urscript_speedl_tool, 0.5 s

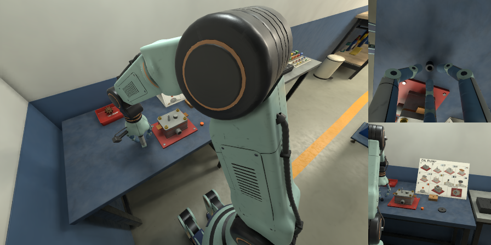R -183 507 332, -1 100 -1, -42 0 91, 35, tips 0 -25 147, 22 13 147, -22 13 147. Camera 554, 0 76 65, 100 0 0

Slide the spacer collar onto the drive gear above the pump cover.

speedl(in_tool([0.000, 0.001, 0.048, 0.00, 0.00, 0.00]), a=5)
rq_move(192)
set_thumb([0.000, 0.000, 0.000])
set_index([0.000, 0.000, 0.000])
set_middle([0.000, 0.000, 0.000])
